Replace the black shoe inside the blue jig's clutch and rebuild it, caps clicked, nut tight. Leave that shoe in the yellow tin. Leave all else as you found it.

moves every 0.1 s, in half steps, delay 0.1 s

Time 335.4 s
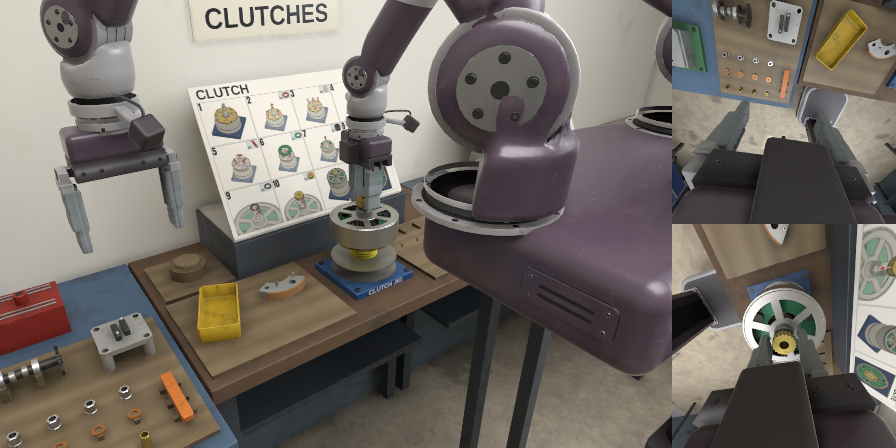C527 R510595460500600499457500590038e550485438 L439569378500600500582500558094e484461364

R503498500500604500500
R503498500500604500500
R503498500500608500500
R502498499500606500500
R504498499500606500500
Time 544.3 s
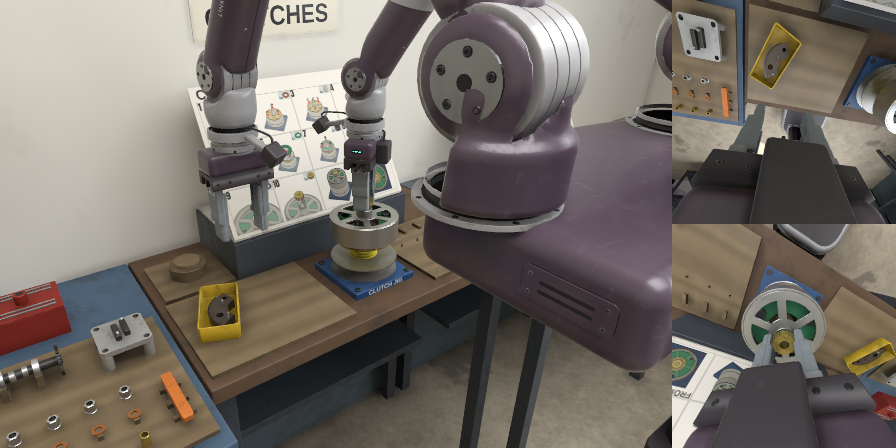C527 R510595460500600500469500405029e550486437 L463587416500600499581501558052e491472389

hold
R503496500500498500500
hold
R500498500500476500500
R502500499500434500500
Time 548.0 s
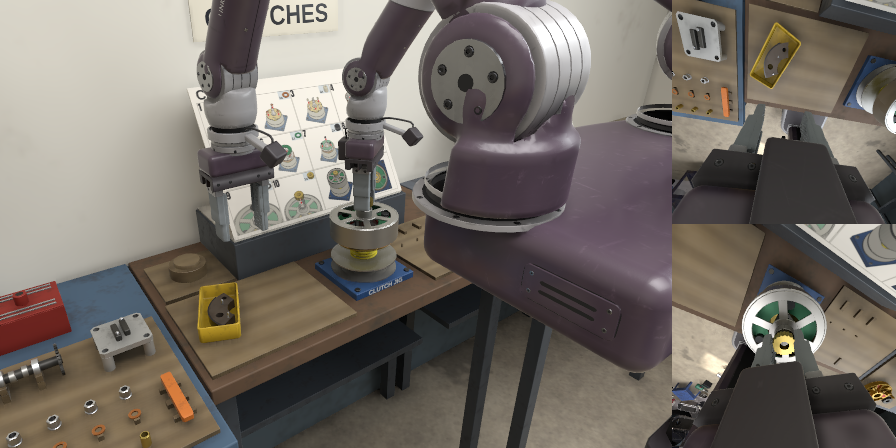C527 R510595460499600500547501588029e550486437 L463587416500600499581501558052e491472389

R503500500502602499500
R503500500502602499500
R503500500502602499500
R503500500502602499500
R503500500500602497500
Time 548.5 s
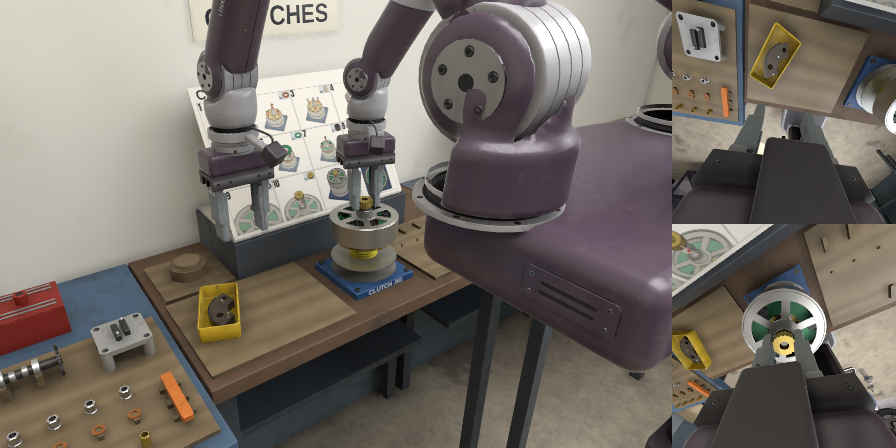C527 R510596460499600500599501514029e550486437 L463587416500600499581501558052e491472389

R503500500500604497500
R503500500500600497500
R503500500500584497500
R503500500500568497500
R503500500500556500500
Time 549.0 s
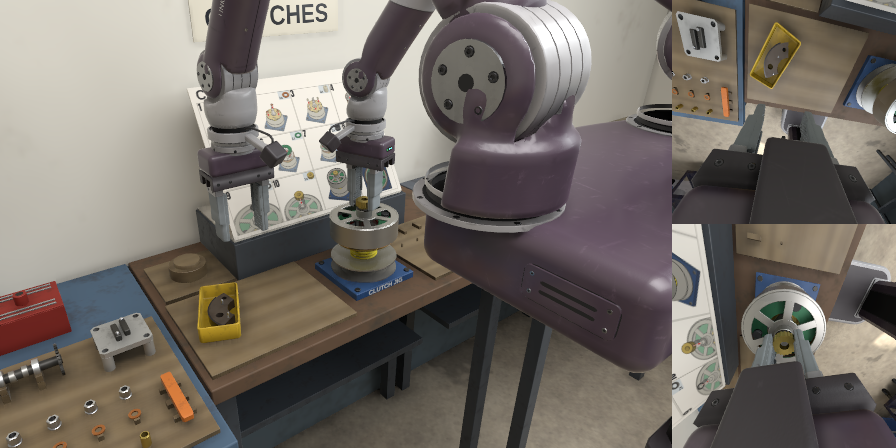C527 R510596460500600500579500438029e550486437 L463587416500600499581501558052e491472389

R503500500500550500500
R503500500500544500500
R502500499500532500500
R500498500500520500500
hold
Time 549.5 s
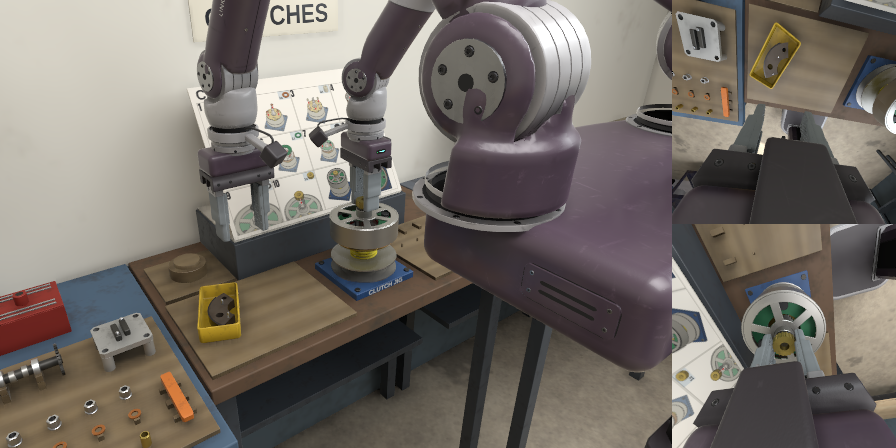C527 R510596460500600500549500413031e550486437 L463587416500600499581501558052e491472389

hold
R501498502500502500513
hold
hold
hold
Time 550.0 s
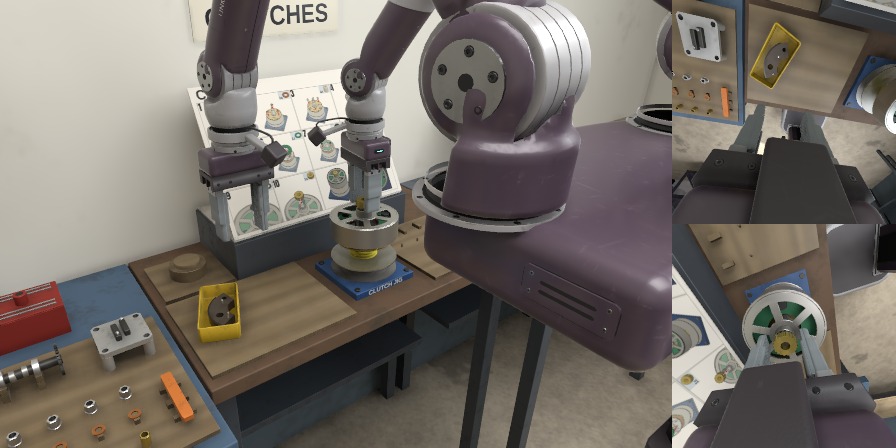C527 R510596460501600500546500411044e550486437 L463587416500600499581501558052e491472389

hold
hold
R503496498
R502486499
R502472499
R505454496
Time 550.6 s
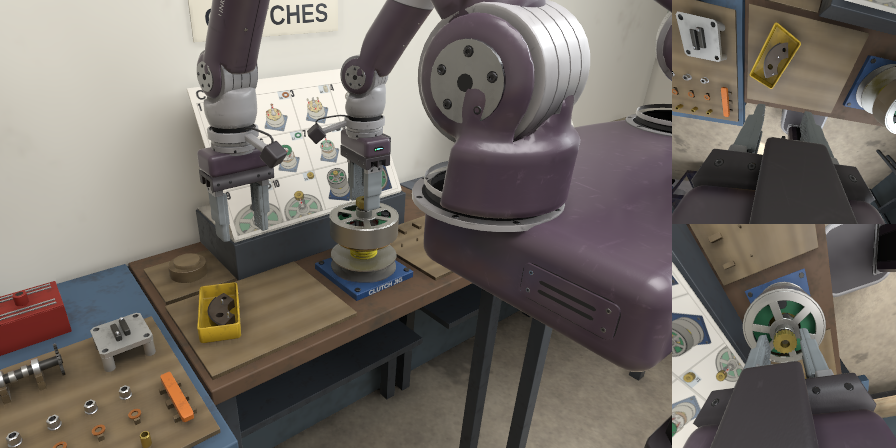C527 R510593460501600500546500411044e551484437 L463587416500600499581501558052e491472389

R508436491
R514420485
R519412478500500500500
R519416478
R517428480
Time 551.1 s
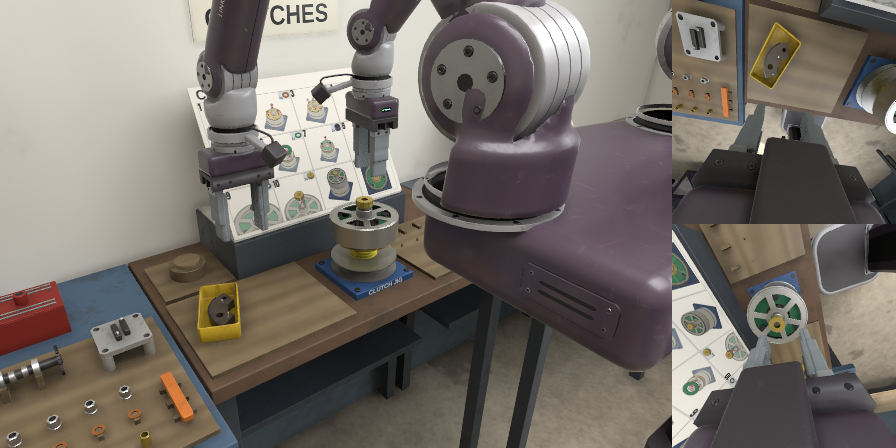C527 R513575456500600500546500411044e557472432 L463587416500600499581501558052e491472389

R512448486
R507468492
R505486496
hold
hold
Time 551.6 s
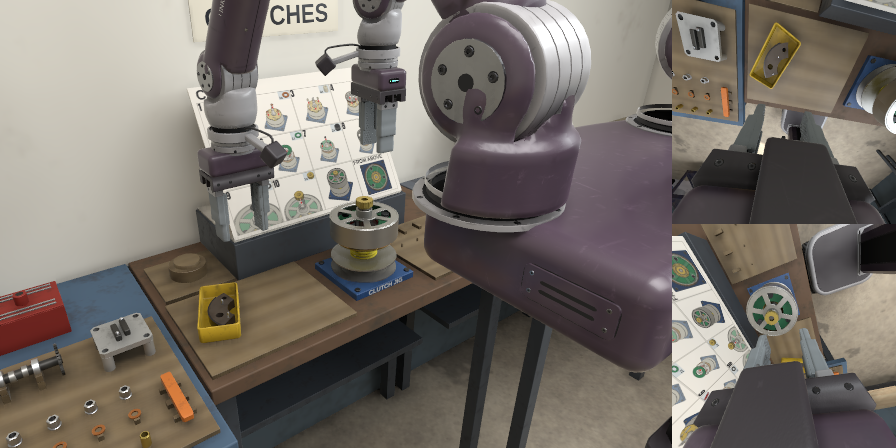C527 R515566454500600500546500411044e562464428 L463587416500600499581501558052e491472389

hold
hold
hold
hold
hold
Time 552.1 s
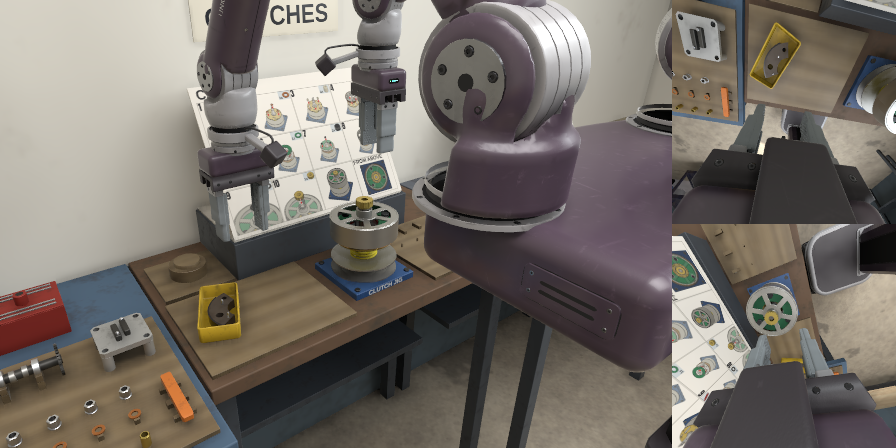C527 R515566454501600500546500411044e562464429 L463587416500600499581501558052e491472389

hold
hold
hold
hold
hold
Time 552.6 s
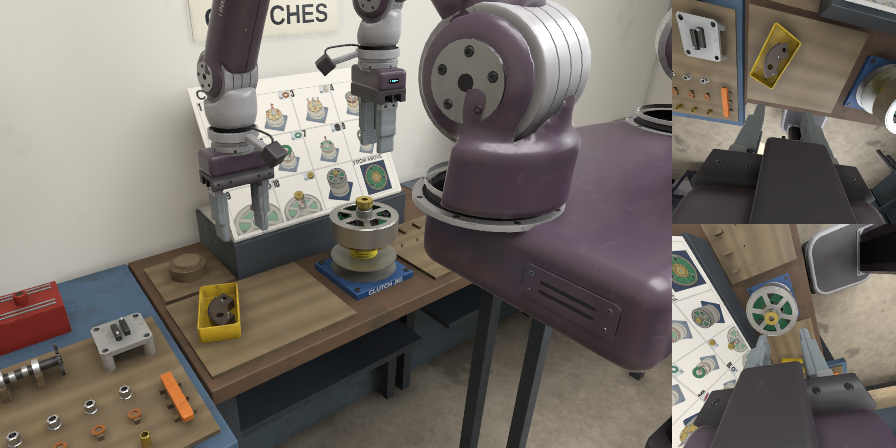C527 R515566454501600500546500411044e562464429 L463587416500600499581501558052e491472389

done
